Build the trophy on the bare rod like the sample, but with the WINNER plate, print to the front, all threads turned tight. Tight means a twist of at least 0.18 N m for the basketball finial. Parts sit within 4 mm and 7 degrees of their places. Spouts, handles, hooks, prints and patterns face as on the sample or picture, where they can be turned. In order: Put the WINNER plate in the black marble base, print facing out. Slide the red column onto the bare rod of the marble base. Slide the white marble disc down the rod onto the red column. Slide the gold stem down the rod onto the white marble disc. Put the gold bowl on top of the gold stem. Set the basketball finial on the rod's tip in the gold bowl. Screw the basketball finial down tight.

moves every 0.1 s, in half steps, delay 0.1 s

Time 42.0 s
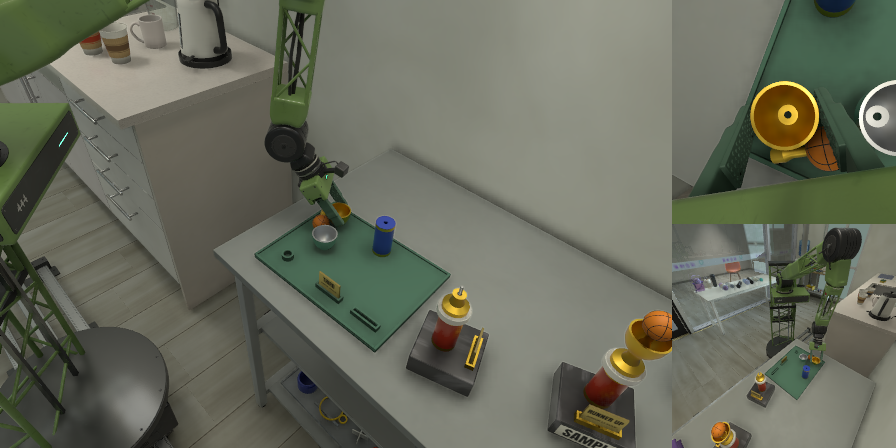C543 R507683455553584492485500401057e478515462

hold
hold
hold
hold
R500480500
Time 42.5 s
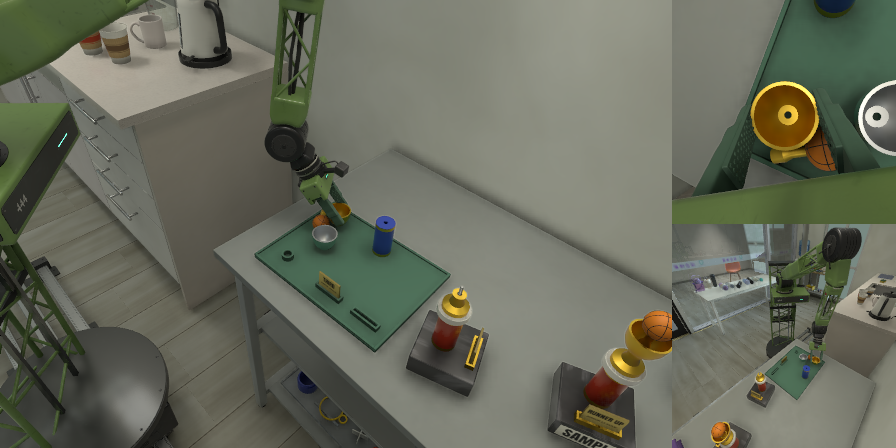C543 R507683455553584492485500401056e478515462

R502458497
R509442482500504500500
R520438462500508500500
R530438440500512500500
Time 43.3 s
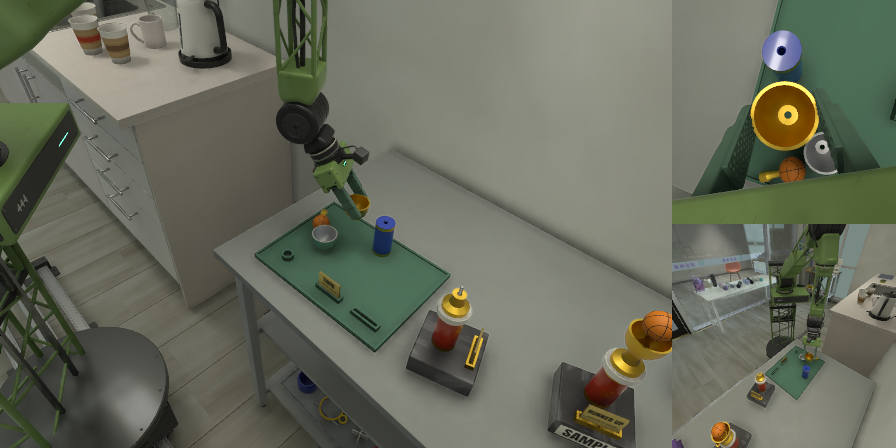C543 R519660434552584485472500404056e471492439

R540450420500516500500
R540450420500514500500
R542450418500514500500
R540450420500514500500
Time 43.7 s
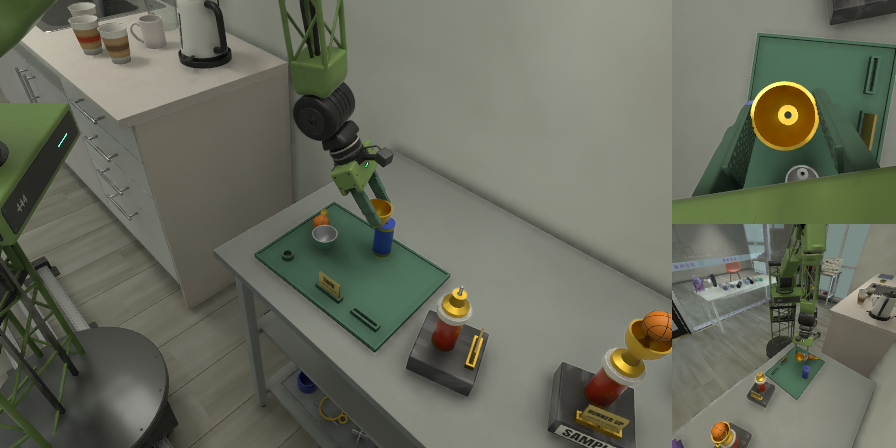C543 R528649415549585480461500408056e467484425

R540450420498514499500
R540450417498516499500
R540454417500516500500
R543460417500516500500
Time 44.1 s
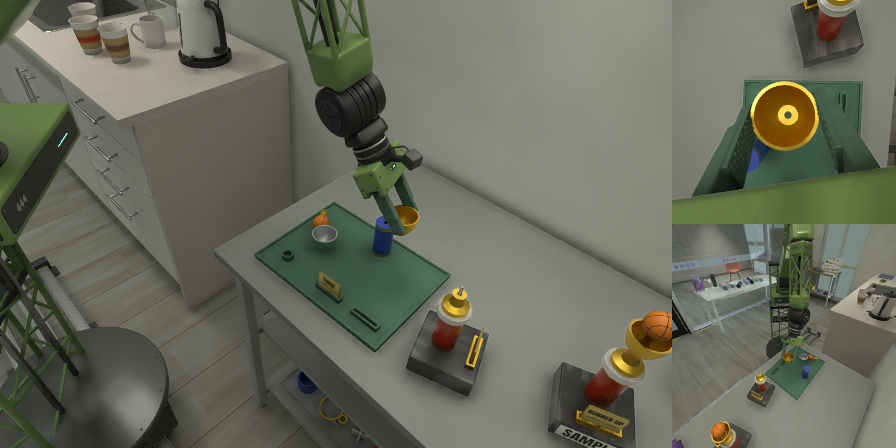C543 R537638397547585474451500413056e463478412

R545464414500516500500
R545472411500514500500
R543480409498514499500
R543488414498514499500
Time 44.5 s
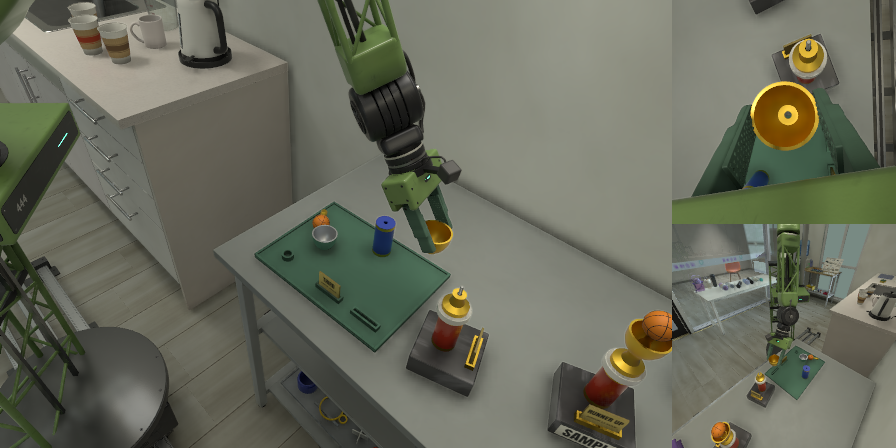C543 R547632377543585469441500419056e463478401

R541494423500514500500
R531498438500510500500
R521500458498506499500
R511500480498504499500
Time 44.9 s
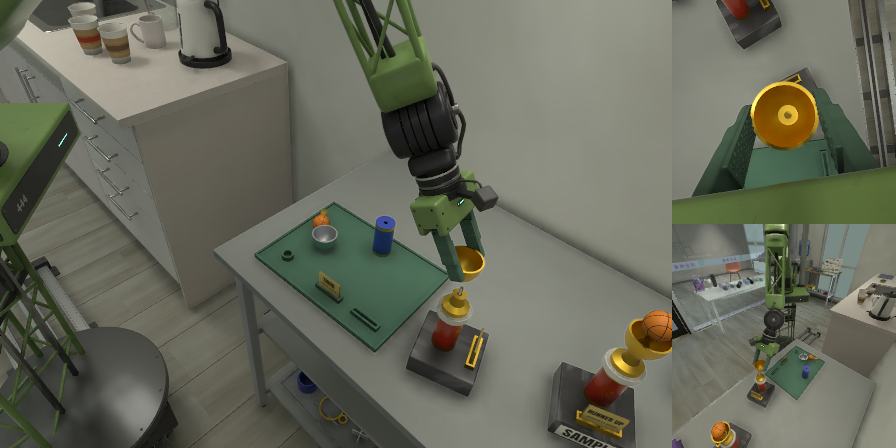C543 R554631364541585466435500424056e465481393

R504498495
hold
hold
R500510500
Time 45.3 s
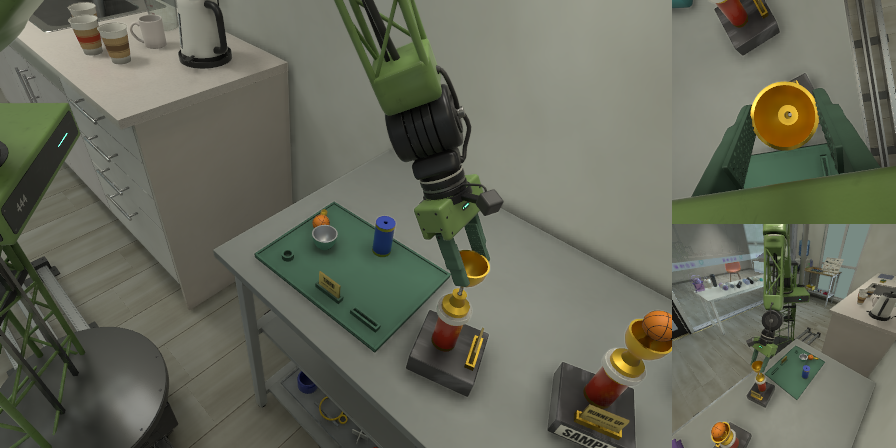C543 R555631363541584465434500425056e465481393

R500520500
R500522500
R500518500
R500516500
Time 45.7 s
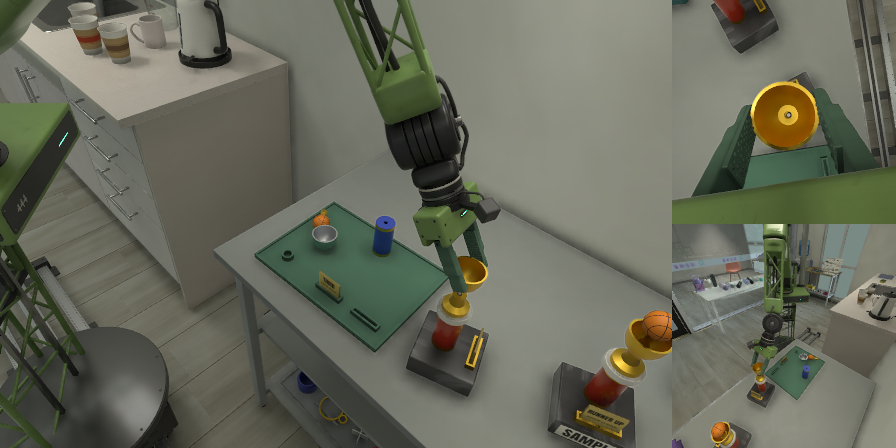C543 R555635363541584465434500425056e467484392

R500518500
R500518500
R500514500
R500508500
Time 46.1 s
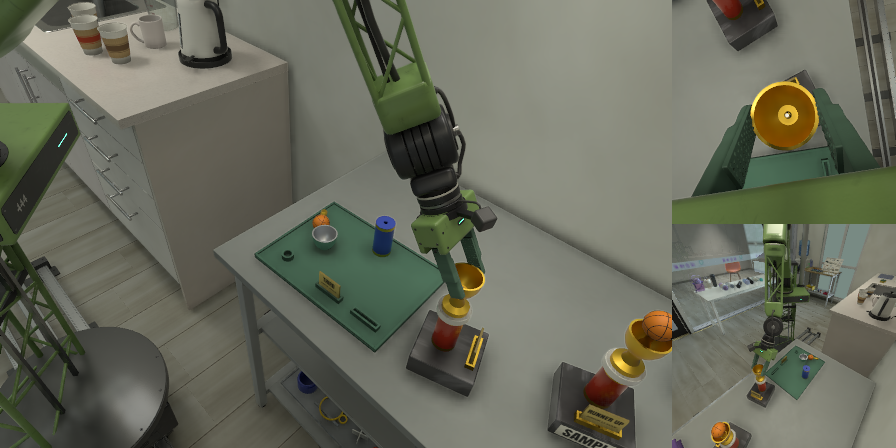C543 R555639363541584465434500425056e469487392

hold
hold
R500502500502500501518
hold
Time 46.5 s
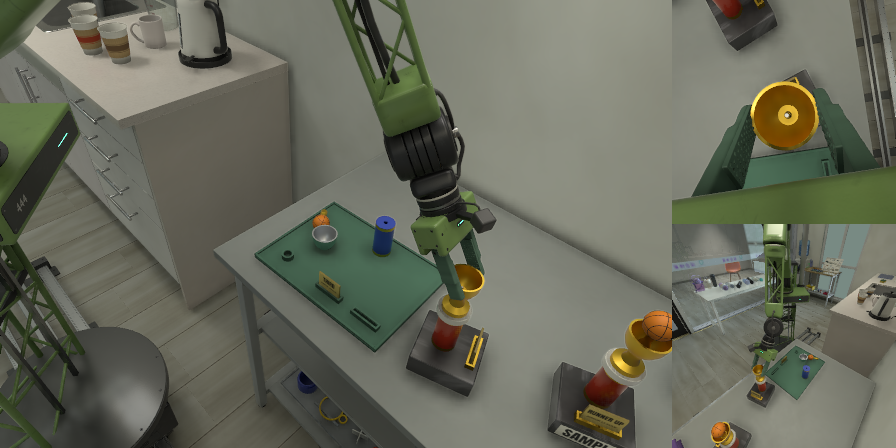C543 R555639363540585465434500425056e469487392

hold
hold
hold
hold
R491486508
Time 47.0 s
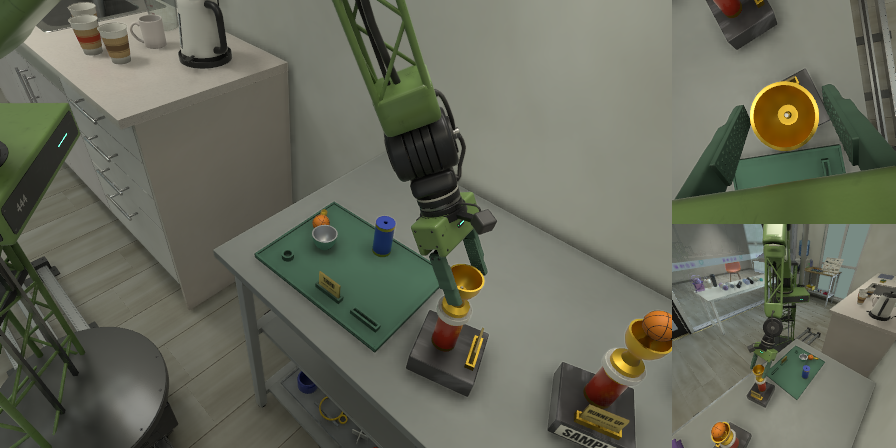C543 R555639363540585465434500425074e469487392

R480468519
R467452532
R458452541500504500497
R449470554502510501500
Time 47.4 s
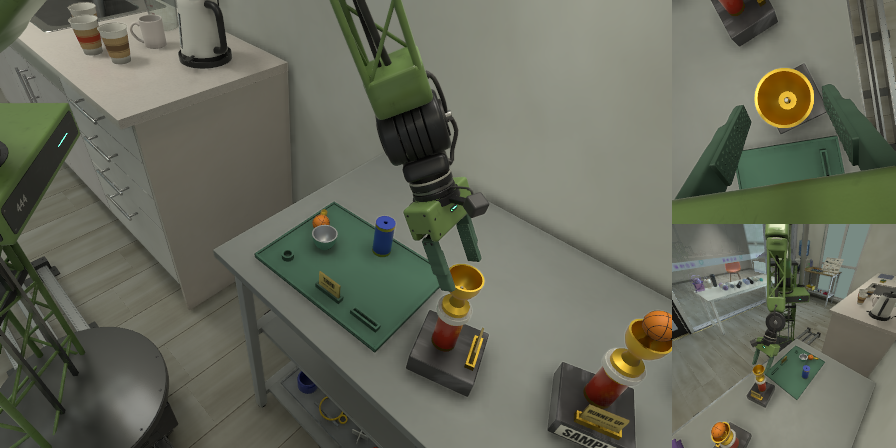C543 R550631368540585465434501425074e463478397

R445498569505516504497
R446524575508522503500
R448540576509526505500
R449546577509528505500
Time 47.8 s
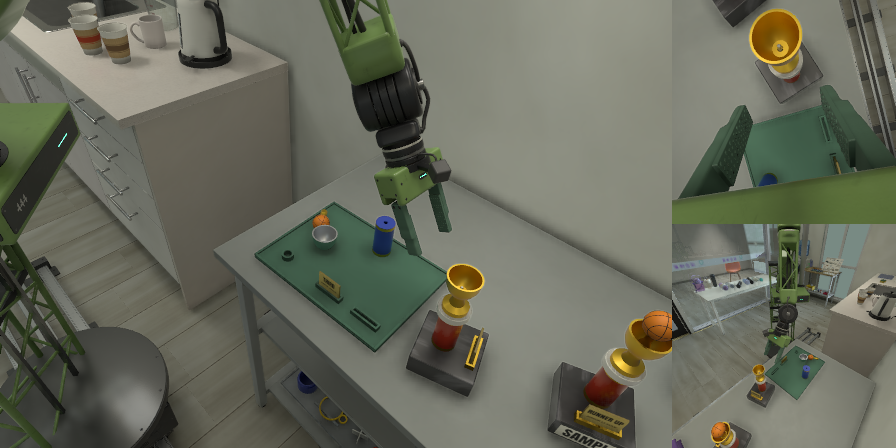C543 R537632383534587464424503435070e461476408

R449546577508528503495
R449544577508526503500
R449544577509526505500
R449546577509526505500
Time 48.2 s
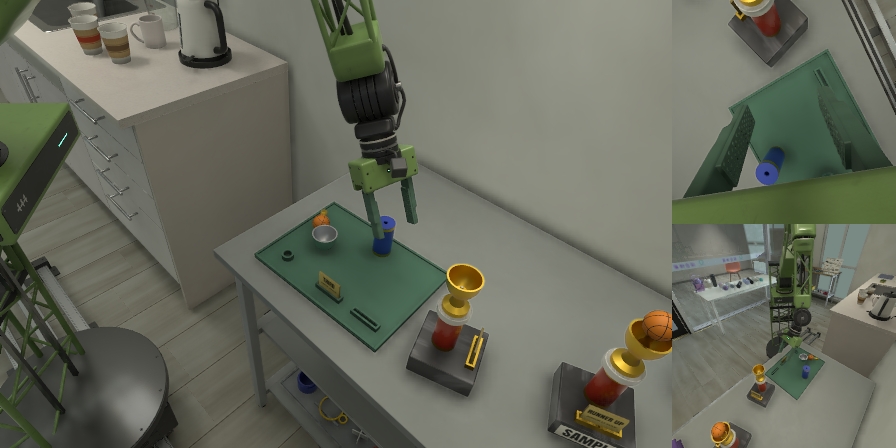C543 R526642400524590463412504452065e464480421

R449546577509528505496
R449544577509528505500
R451544578509526505500
R450546580509526505500
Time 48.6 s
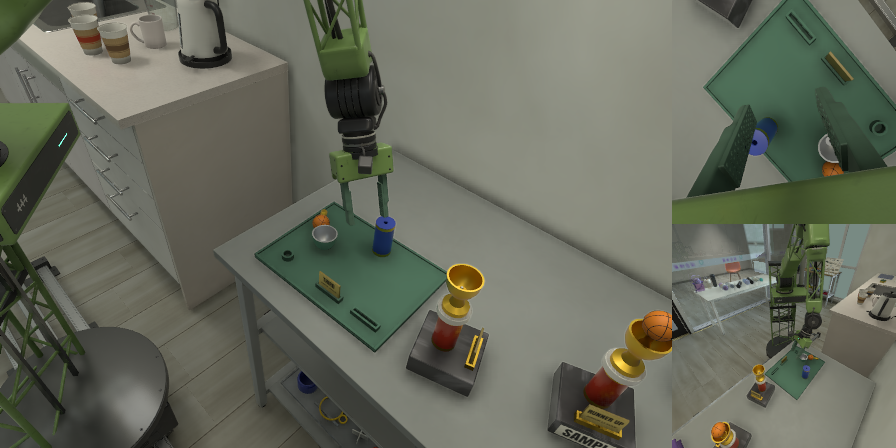C543 R515652418514593465404504472061e467486434

R450544580508526503496
R449542577508526503500
R449544577510526503500
R455542574510526503500
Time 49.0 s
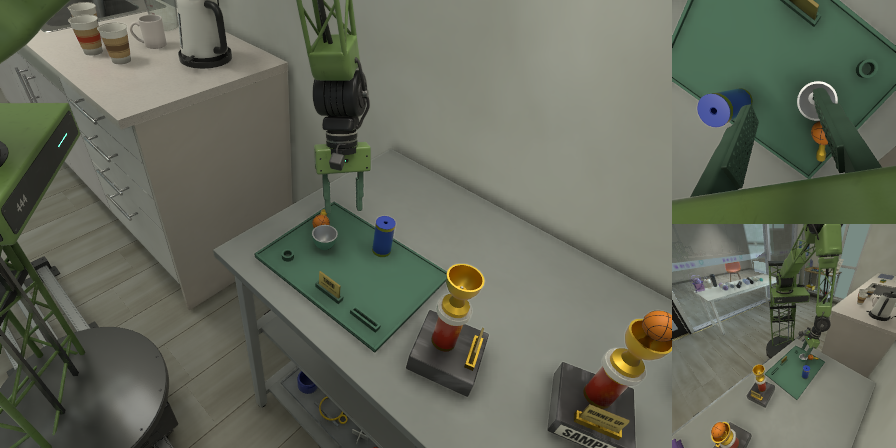C543 R503662435505595469400502492057e468492448

R458536566508522503497
R466530552505516504500
R476520537506512502500
R488510519
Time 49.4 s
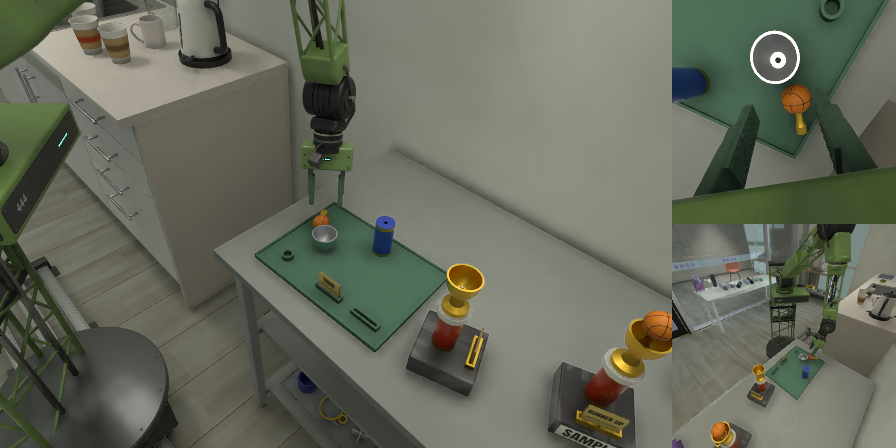C543 R495670449498596473400500508054e469497456

R496502505502502501500
hold
R501500498
hold
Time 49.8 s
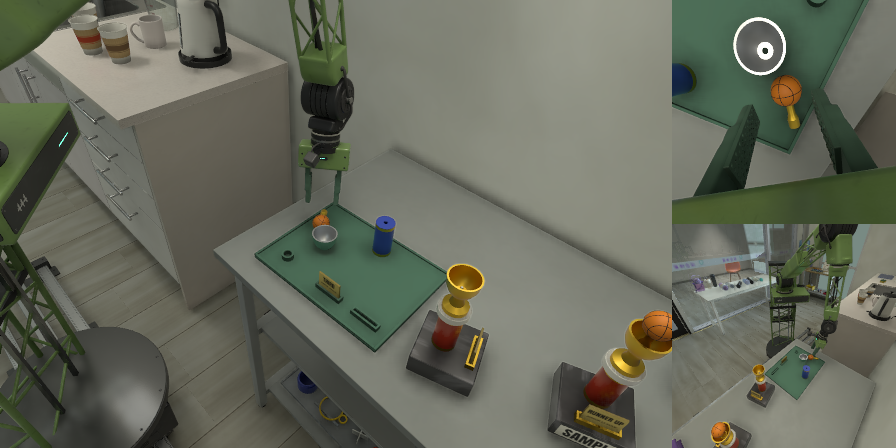C543 R494670450497597475400500510054e469497457

hold
R498514499
R498532496500502500500
R499548494
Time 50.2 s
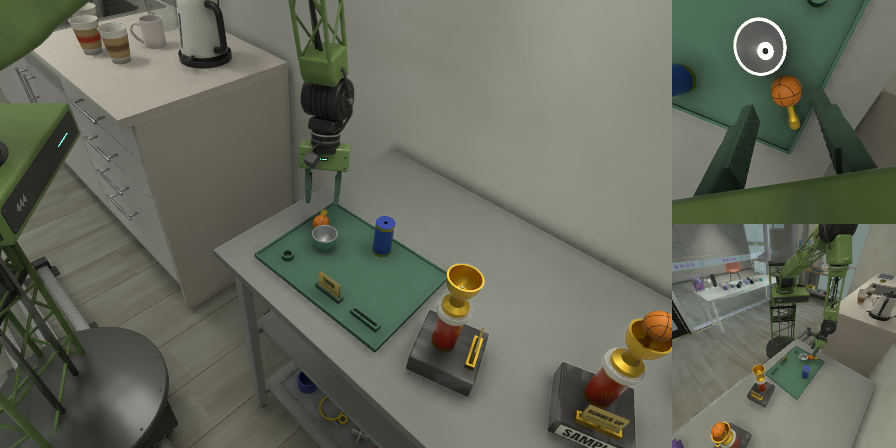C543 R493672450497597475400500510054e471500457

R499554494
R499554494
R501546496498502499500
R501536496
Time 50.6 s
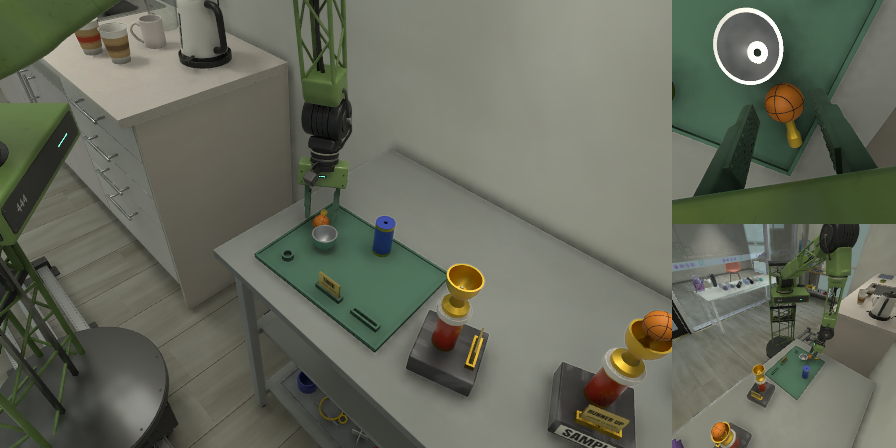C543 R493684448497597474401500511054e477510458

R500526497
R500514497
hold
hold
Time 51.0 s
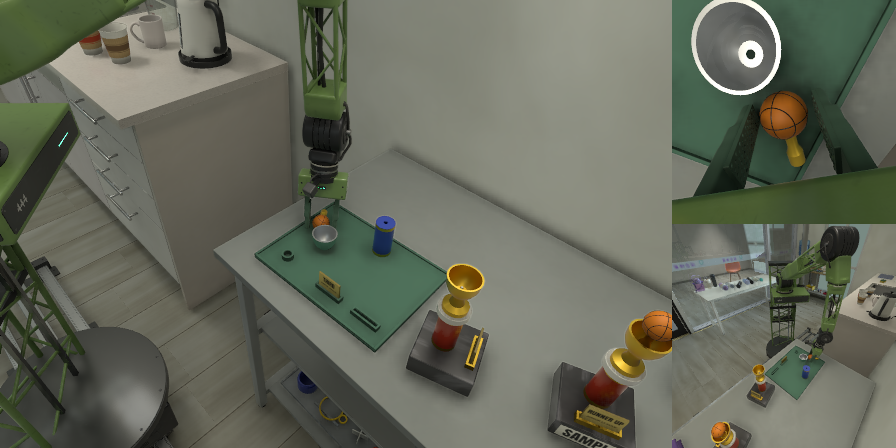C543 R493689448497596474401500511054e479513459

R499500502500500500477
hold
R500500500
hold
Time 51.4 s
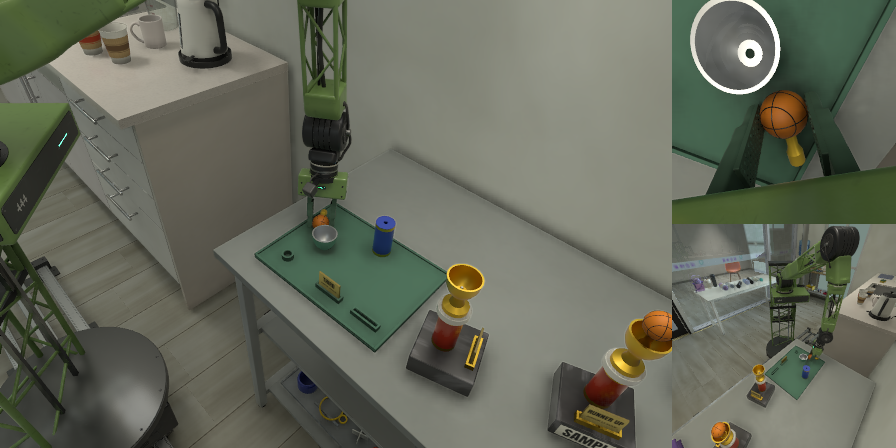C543 R493689448497596474401500511040e479513459

hold
hold
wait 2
R500478500
R500454500
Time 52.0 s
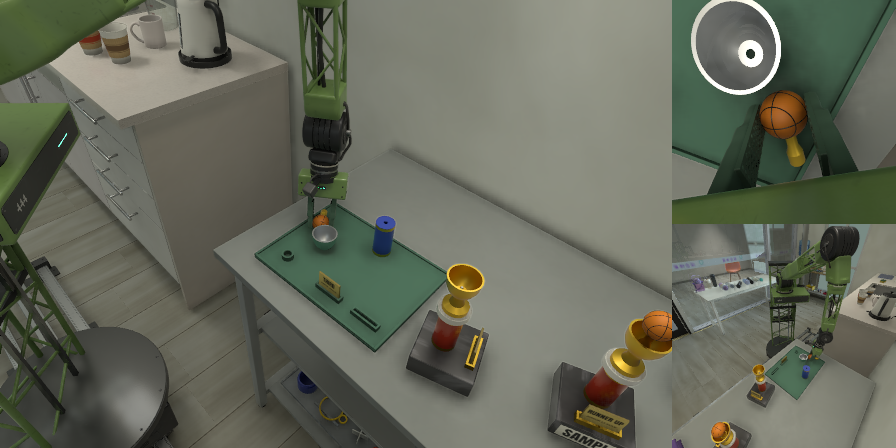C543 R493688448497596474401500511040e478512458

R501430498496498499500
R502414497488494499500
R499400494481492498500
R501392493475490496500
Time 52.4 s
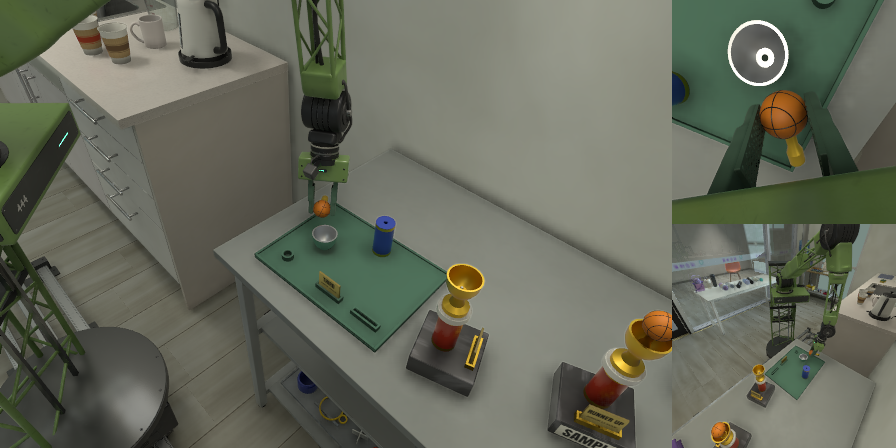C543 R494671447499595469400502508040e468496459

R503390492472490496500
R505390491471490495500
R506390489471490495500
R510392485471490495500
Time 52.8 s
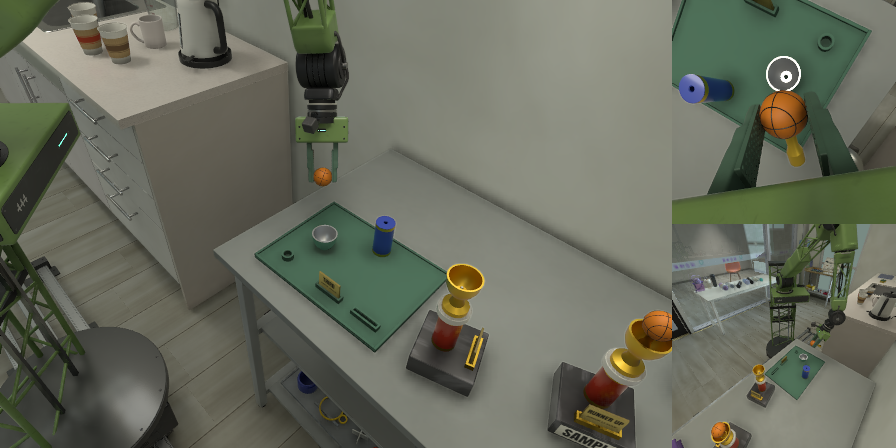C543 R494647445506587450400507500040e454481462

R519398469469488494500
R530406452465488493500
R544426435464488494500
R555448421465488493500
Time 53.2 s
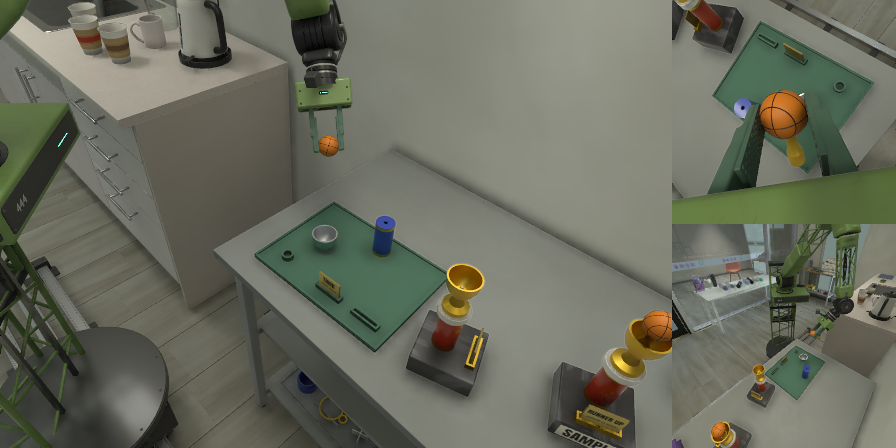C543 R499625437515572432401510489040e448473460

R563470410468488492500
R566484407469488494500
R566492407471488495500
R566494407474488495500
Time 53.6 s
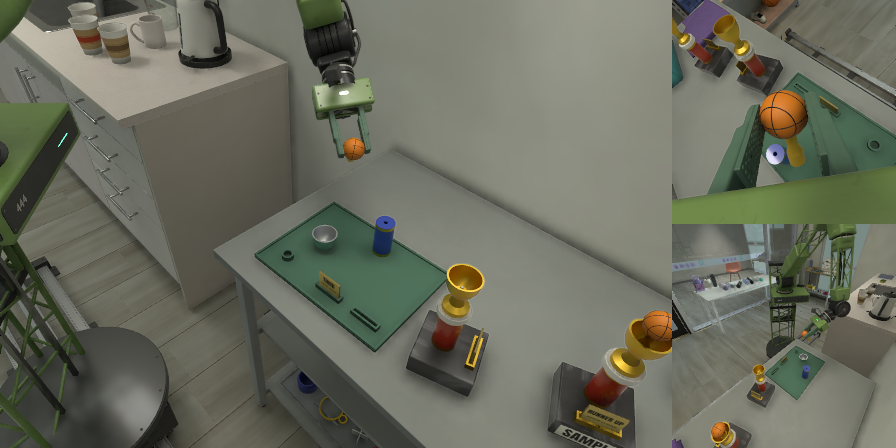C543 R513618418524554419403510478040e456479452

R563494407474488495500
R563496407471490495500
R566496410471490495500
R566496410474488495500
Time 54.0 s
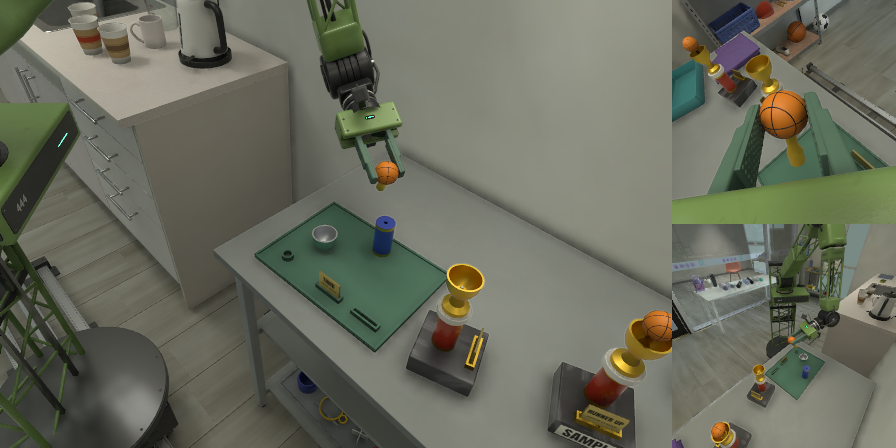C543 R528616398532535412405508468040e467488441

R565494408474488495500
R565496408472488493500
R565496408472488493500
R563496410474488495500
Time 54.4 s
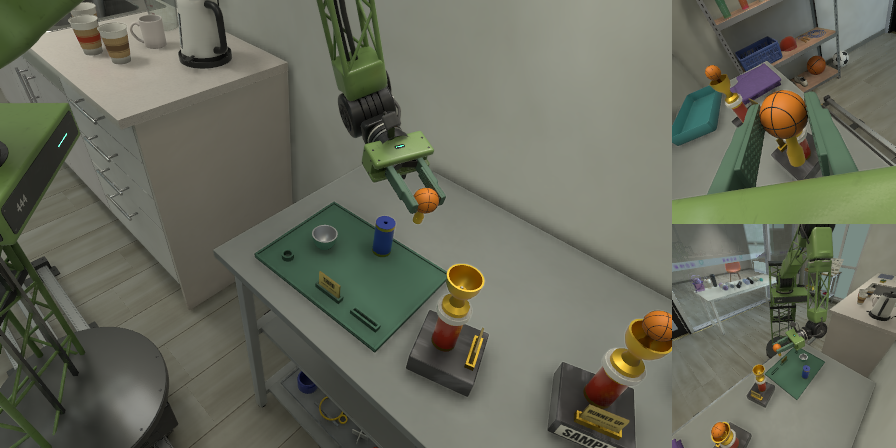C543 R542615378541516410409505459040e477498427

R560498415474488495500
R554502425475490496500
R534520453484494498500
R514532483
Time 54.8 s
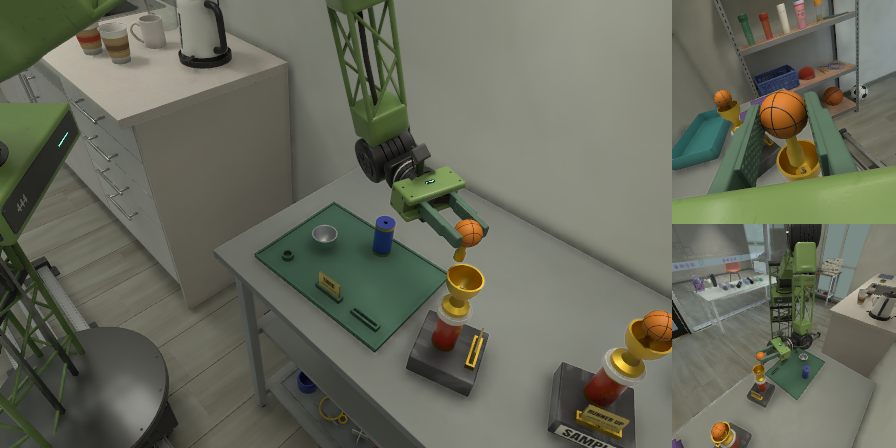C543 R554614361547498412412500453040e484508415

R501526498
hold
hold
hold
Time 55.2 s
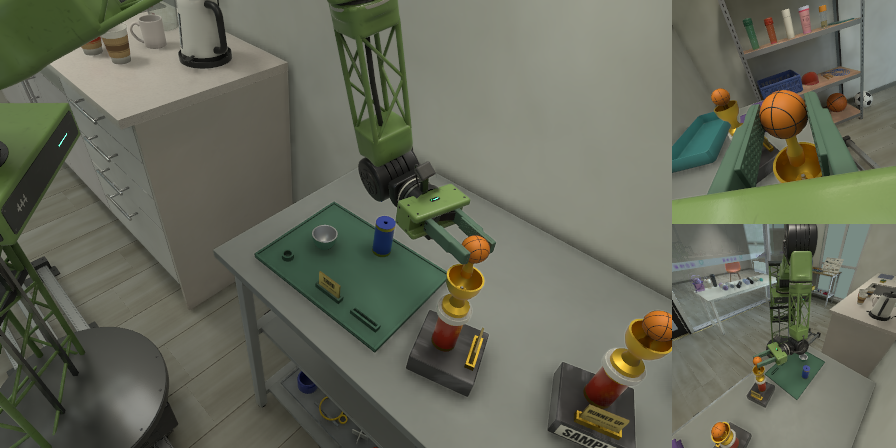C543 R555618360548497412412500452040e486511414

R501502498
hold
R501502498
hold
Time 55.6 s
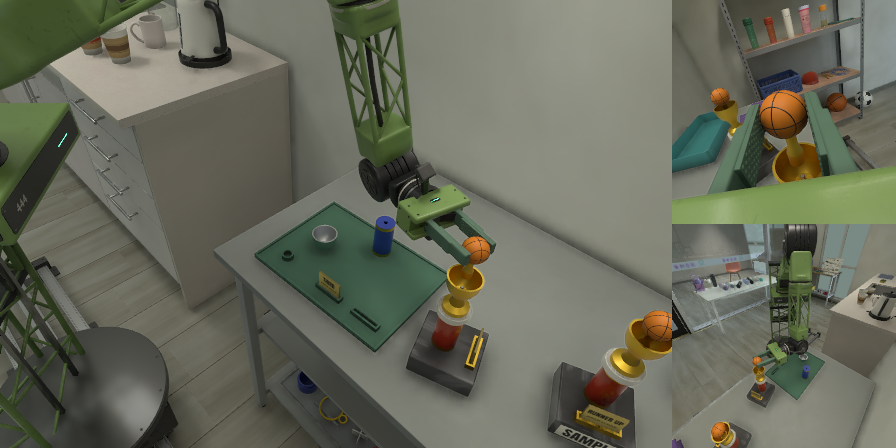C543 R555618360548497412412500452040e486511414

hold
hold
R500514500
R500528500
R502532501
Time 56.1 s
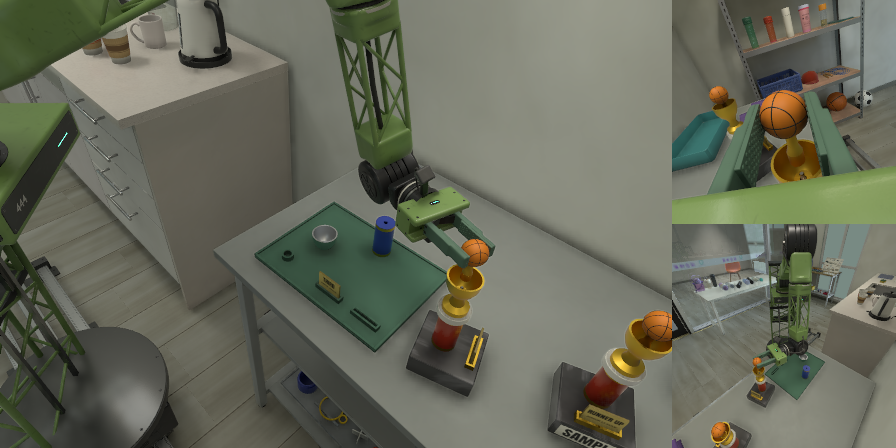C543 R555621360548497412412500452040e487514414

R500526500
R500522500
R500520500
R500510500
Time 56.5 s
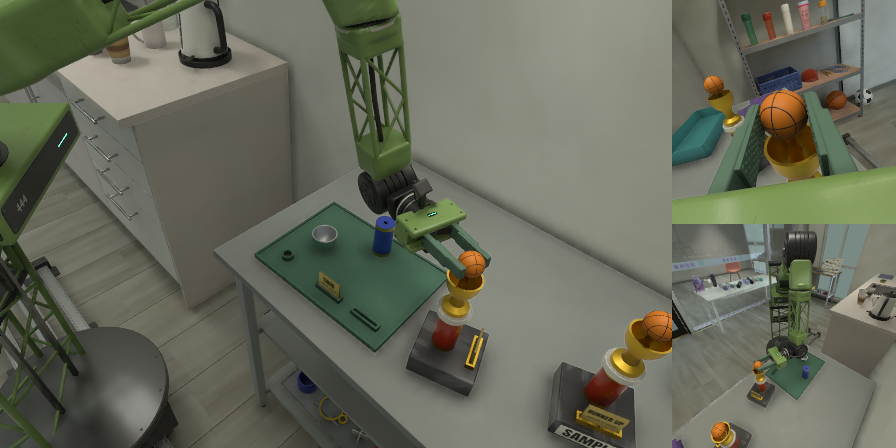C543 R555626360548496412412500452040e489519414

hold
hold
hold
R501504498502498501516
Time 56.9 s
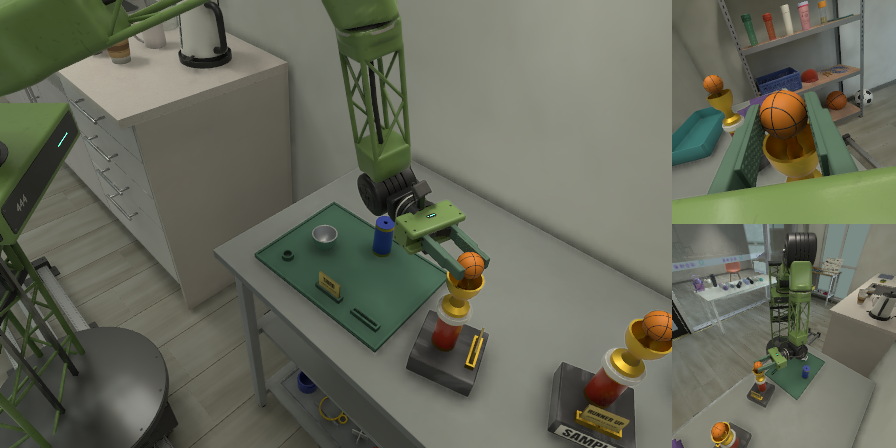C543 R555626360548496412412500452040e489519414

hold
R501504498
hold
hold
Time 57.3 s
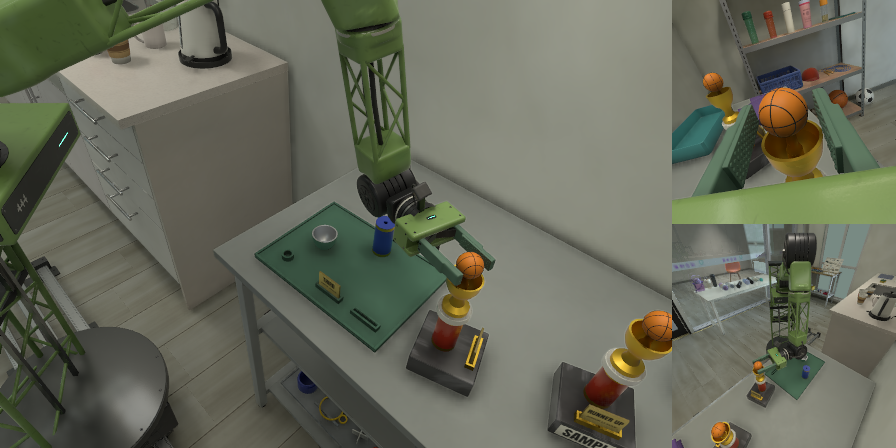C543 R555627360549497413413500451056e489519414

hold
hold
hold
hold
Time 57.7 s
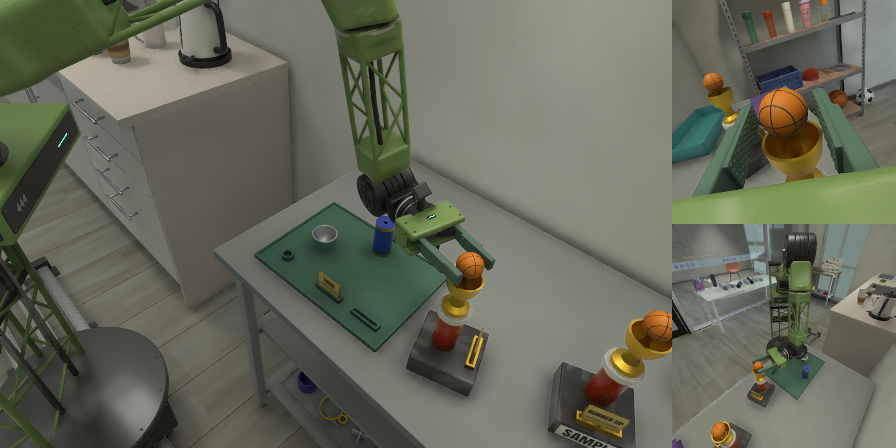C543 R555627360549497413413500451056e489519414

hold
R499498502
hold
hold
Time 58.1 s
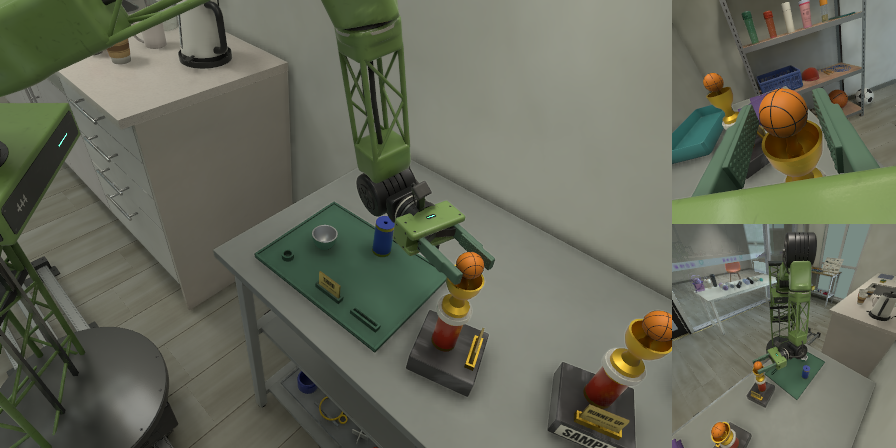C543 R555627360549497413413500451056e489518414

hold
hold
hold
hold
